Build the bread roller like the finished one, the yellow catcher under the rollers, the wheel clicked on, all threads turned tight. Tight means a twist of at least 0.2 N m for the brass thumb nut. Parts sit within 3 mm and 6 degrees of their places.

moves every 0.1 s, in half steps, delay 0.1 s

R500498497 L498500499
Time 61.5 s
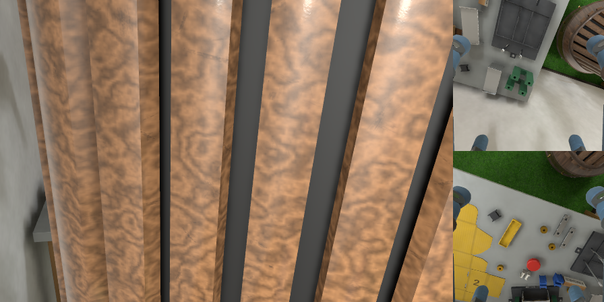C524 R561583486500600500403500524196t500390679i609500679m500609679r391500679e636520414 L449558472500600500597500476195t500610679i610500679m500390679r390500679e546501436

B502498502
L500498497 B505493507
B511486513
B517479520
B523473526
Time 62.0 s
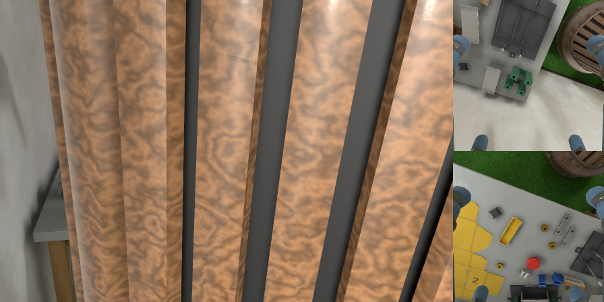C524 R561583490500600500402500521196t500390679i609500679m500609679r391500679e640520421 L450558471500600500598500479195t500610679i610500679m500390679r390500679e548501440

B527467532
R503500500 B532462537
B536458541
B539455545
B541452548
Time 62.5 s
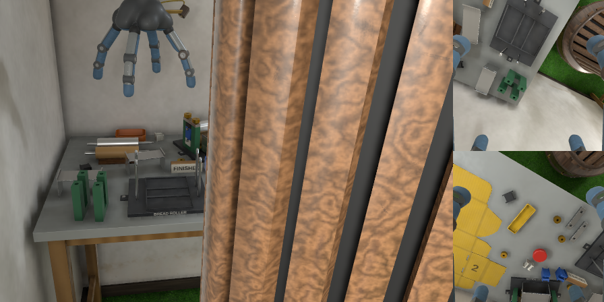C524 R565583510500600500400500504196t500390679i609500679m500609679r391500679e652520451 L458558474500600500600500496195t500610679i610500679m500390679r390500679e559501456

B544450550
B545449552
B545448552
B545448552
B544450550
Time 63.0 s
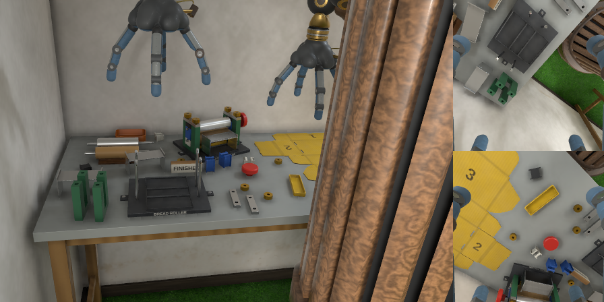C524 R565583532500600500401500486196t500390679i609500679m500609679r391500679e661520493 L466558477500600500599500513195t500610679i610500679m500390679r390500679e569501480

B542452548
B539455545
B535458542
B531463537
B527468531
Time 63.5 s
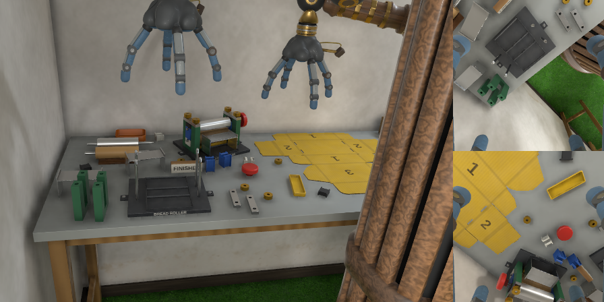C524 R561584552500600500405500470196t500390679i609500679m500609679r391500679e662520530 L472558482500600500595500530195t500610679i610500679m500390679r390500679e573501501

B522474526
L497500495 B516480520
B511486513
B506493506
hold
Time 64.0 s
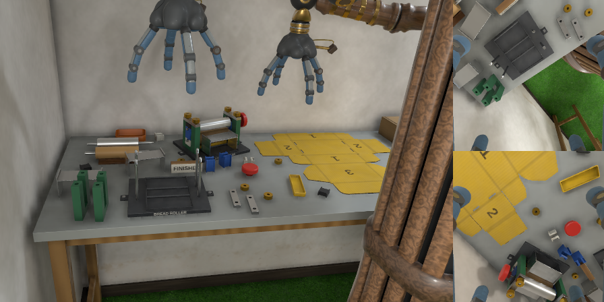C524 R558584560500600500407500464196t500390679i609500679m500609679r391500679e661520544 L475558484500600500593500536195t500610679i610500679m500390679r390500679e574501510

hold
hold
hold
hold
hold
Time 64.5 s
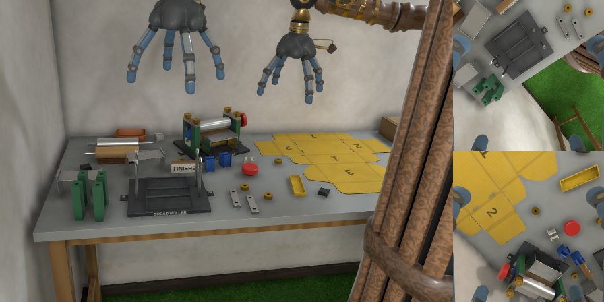C524 R558583559500600500407500464196t500390679i609500679m500609679r391500679e661520544 L474558483500600500593500536195t500610679i610500679m500390679r390500679e574501510

hold
hold
hold
hold
hold
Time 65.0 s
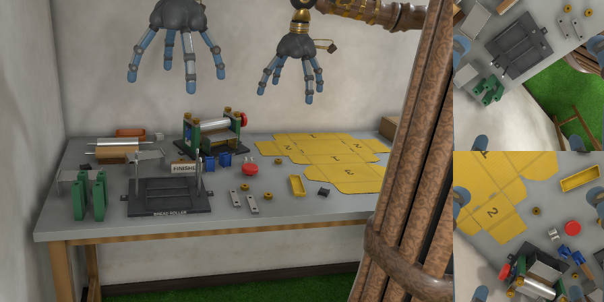C524 R558583559500600500407500464196t500390679i609500679m500609679r391500679e661520544 L474558483500600500593500536195t500610679i610500679m500390679r390500679e574501510

hold
L500500500500502500500
L498500499499504502500
L498500499499504502500
L498500499499504502500
L497500500499506502500
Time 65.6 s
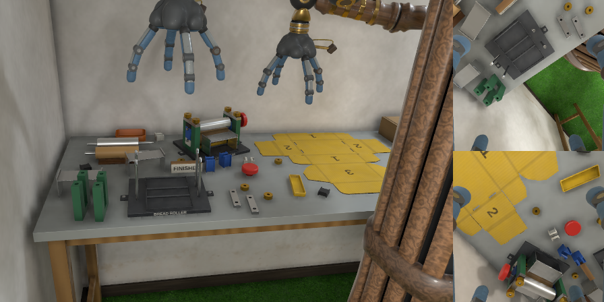C524 R558583560500600500407500464196t500390679i609500679m500609679r391500679e661520544 L474559484499600499594501534195t500610679i610500679m500390679r390500679e574502509

L497500500497506503500
L499500502497508503500
L499500502497510503500e509516486
L496500502499510504500
L496502502499510504500
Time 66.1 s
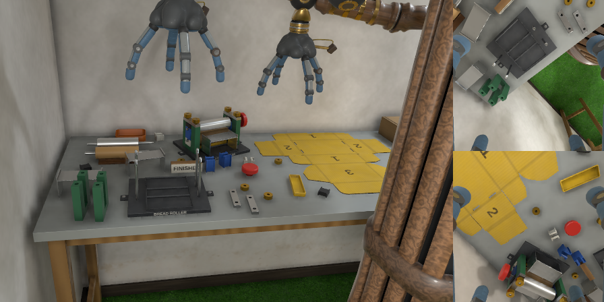C524 R558583560500600500407500464196t500390679i609500679m500609679r391500679e661520544 L473559485496600497596504526195t500610679i610500679m500390679r390500679e577505507

L496502505496510505500
L496500505496512505500e510520482
L496500505496514505500
L493500505495516506500
L495500506495516506500
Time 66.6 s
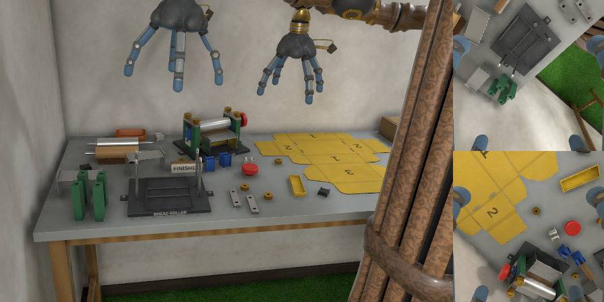C524 R558583560500600500407500464196t500390679i609500679m500609679r391500679e661520544 L472559486491599494598509514195t500610679i610500679m500390679r390500679e579510502

L496500507495516506500e509520479
L495502509495516506500e509524476
L494502511495518506500e508524475
L495500512495520506500e508522475
L495500512495520506500e509524474
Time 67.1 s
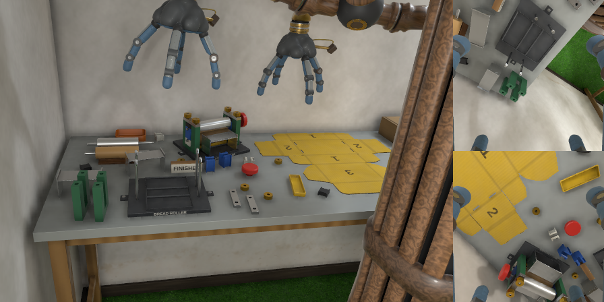C524 R558583560500600500407500464196t500390679i609500679m500609679r391500679e661520544 L470560489484598490599516497195t500610679i610500679m500390679r390500679e582516495

L494500513494520508500e507524472
L496500515494522508500e507526472
L496500517494524508500e506526471
L496500517494524508500e505526468
L498498519492524509500e504526467
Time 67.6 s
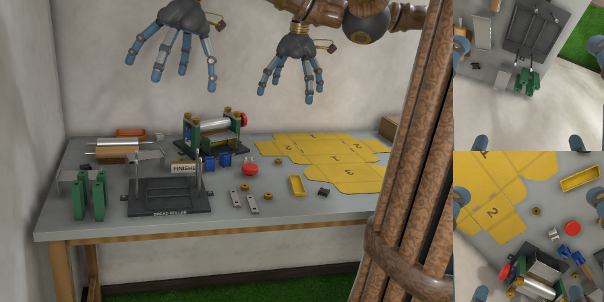C524 R558583559500600500407500464196t500390679i609500679m500609679r391500679e661520544 L468560494475596488594522475195t500610679i610500679m500390679r390500679e585523487

L498498522492526509500e505526465
L498498522492526509500e501528464
L498500524492528509500e499528463
L501500527491528511500e498528462
L503498528490528510500e496526463
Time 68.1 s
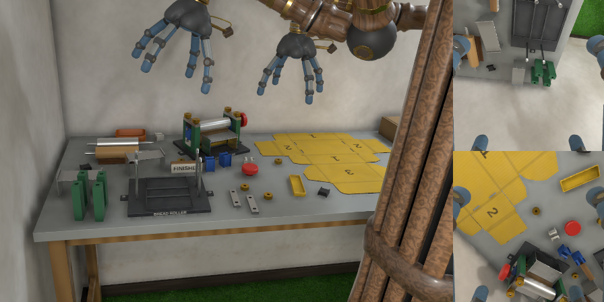C524 R558583559500600500407500464196t500390679i609500679m500609679r391500679e661520544 L467560501463592488583526451195t500610679i610500679m500390679r390500679e586531476

L503498528490530510500e493526461
L503498531491530511500e492528460
L505496532490532512500e489528460
L506496534488532511500e486526460
L508496535490532512500e482526462
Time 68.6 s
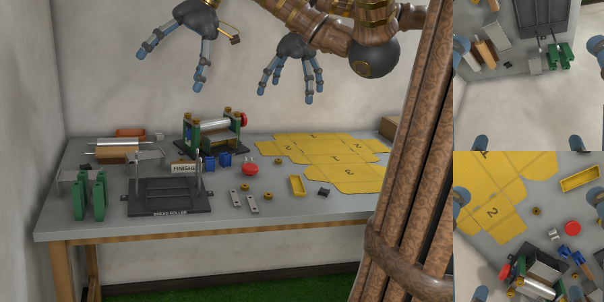C524 R558583559500600500407500464196t500390679i609500679m500609679r391500679e661520544 L468559511451587491562527426195t500610679i610500679m500390679r390500679e584538464

L508494538490532512500e481526461
L509492539489532514500e475524464
L508488540489532514500e473522467
L508486540490530515500e469522469
L507482542490528518500e465522471
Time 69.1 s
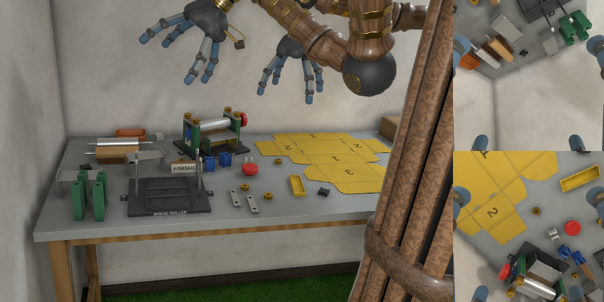C524 R558583560500600500407500464196t500390679i609500679m500609679r391500679e661520544 L470556522438579498533524409195t500610679i610500679m500390679r390500679e577545453

L504476542490528518500e461520475
L501472540492524519500e457518480
L497468532495520519500e457516483
L494468526496516517500e461514488
L493468521496512517500e462510492
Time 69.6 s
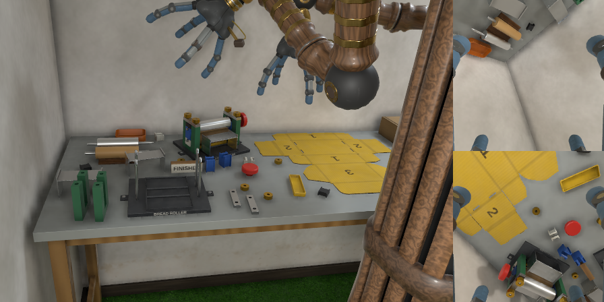C524 R558584560500600500407500464196t500390679i609500679m500609679r391500679e661520544 L470549534426567507508519402195t500610679i610500679m500390679r390500679e566550447

L493472515497510516500e464508494
L494474513499508514500e465508492
L497476510499508514500e468506492
L501480508497508513500e471506491
L503484505497506510500e474504494
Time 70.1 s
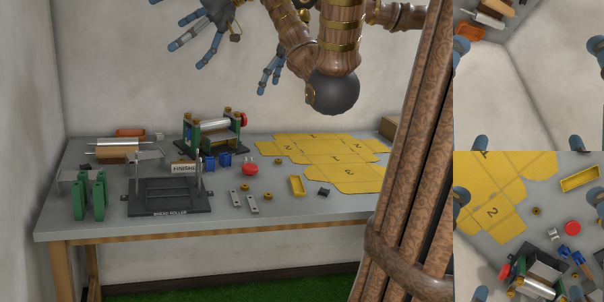C524 R558583560500600500407500464196t500390679i609500679m500609679r391500679e661520544 L468541539418556511497516401195t500610679i610500679m500390679r390500679e556553444

L503488503496506507500e478504495
L504490501496506505500e481502498
L506492499495504503500e484502500
L507492498496504502500e486500501
L507494495497504500500e487500500
